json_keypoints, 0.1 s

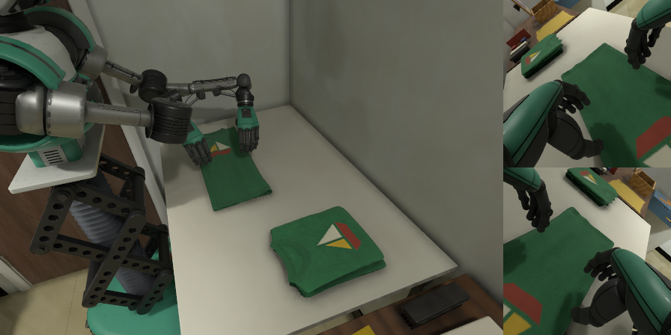R 354 63 846, 13 4 -99, 21 -98 -1, 61, tips 15 9 124, 21 84 125, 4 85 125, -13 85 121, -28 87 110. L 499 64 848, -14 1 -99, 16 99 -1, 60, tips 15 -9 124, 21 -84 125, 4 -85 125, -13 -85 121, -27 -87 109. Base. Camera 305 -790 1419, 20 76 -62, 95 -31 -8
{"right": {"points": [338.0, 59.2, 964.7, 345.5, 103.0, 846.1, 362.4, 23.8, 845.6], "thumb": [15.0, 8.7, 124.2], "index": [21.1, 84.4, 125.3], "middle": [3.8, 84.9, 125.4], "ring": [-12.7, 85.0, 121.3], "little": [-27.6, 87.4, 109.6]}, "left": {"points": [516.5, 62.5, 967.1, 505.7, 103.3, 847.9, 492.8, 24.1, 848.9], "thumb": [15.0, -9.3, 124.0], "index": [20.9, -84.4, 125.1], "middle": [3.8, -84.6, 125.2], "ring": [-12.7, -85.1, 121.4], "little": [-27.5, -87.2, 108.8]}, "base": [0.0, 0.0, 0.000]}

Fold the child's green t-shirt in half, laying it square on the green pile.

{"right": {"points": [338.0, 59.2, 964.9, 345.4, 103.4, 846.4, 362.5, 23.9, 845.7], "thumb": [15.0, 8.6, 124.0], "index": [21.0, 85.1, 125.4], "middle": [4.4, 84.3, 125.1], "little": [-27.5, 87.4, 109.6]}, "left": {"points": [517.5, 63.0, 967.6, 506.7, 103.6, 848.2, 494.1, 24.5, 849.4], "thumb": [15.0, -8.9, 124.0], "index": [20.6, -85.3, 124.9], "middle": [3.8, -84.9, 125.1], "ring": [-12.6, -85.0, 121.4], "little": [-27.4, -87.2, 108.8]}}
